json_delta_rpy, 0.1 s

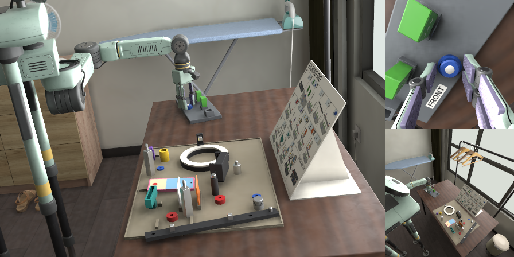R 681 290 820, 0 0 -100, -87 -49 0, 40. Base. Camera 315 -1636 1497, 18 91 -38, 97 -23 -11

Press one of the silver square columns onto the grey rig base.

{"arm": {"position": {"x": 0.1, "y": -0.7, "z": 4.5}}}
